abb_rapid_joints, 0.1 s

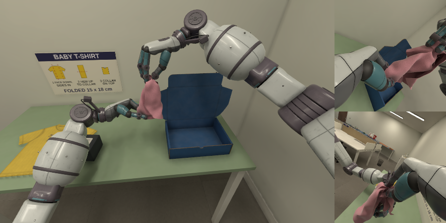R joints 110 29 -59 77 125 -80 -48, 757 16 1171, -16 35 -92, -14 92 38, 0, tips 21 47 153, 32 65 155, 4 61 155. L joints 61 22 -14 91 98 -69 27, 756 45 1005, -40 -90 -18, -91 40 0, 0, tips 19 -46 153, 31 -59 154, 6 -58 153. Torso joints 412. Base. Head -5 35. Camera 232 -8 1381, 82 -7 -57, -9 -100 0
T_ROB_R: MoveAbsJ [109.9,29.0,-58.9,77.4,125.2,-80.0,-48.0], vmax, fine, tool0;
T_ROB_R: g_MoveTo 0.0;
T_ROB_R: Set_thumb [21.1,47.5,153.2];
T_ROB_R: Set_index [32.3,64.8,155.2];
T_ROB_R: Set_middle [4.3,61.5,155.3];
T_ROB_L: MoveAbsJ [60.9,22.0,-13.8,91.4,97.9,-69.1,27.0], vmax, fine, tool0;
T_ROB_L: g_MoveTo 0.0;
T_ROB_L: Set_thumb [19.3,-45.6,153.2];
T_ROB_L: Set_index [30.6,-58.8,153.7];
T_ROB_L: Set_middle [6.4,-58.4,153.0];
Set_torso [412.3];
Set_base [0.0,0.0,0.0];
Set_head [-5.0,34.9];

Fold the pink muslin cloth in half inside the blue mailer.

T_ROB_R: MoveAbsJ [110.0,29.0,-59.0,77.4,125.2,-80.0,-48.0], vmax, fine, tool0;
T_ROB_R: g_MoveTo 0.3;
T_ROB_R: Set_thumb [25.1,78.4,140.0];
T_ROB_R: Set_index [28.4,44.5,145.8];
T_ROB_R: Set_middle [7.3,49.8,149.0];
T_ROB_L: MoveAbsJ [61.0,22.1,-13.7,91.3,97.9,-69.1,27.0], vmax, fine, tool0;
T_ROB_L: Set_thumb [24.9,-76.5,140.7];
T_ROB_L: Set_index [28.2,-41.1,145.4];
T_ROB_L: Set_middle [6.9,-52.1,149.6];
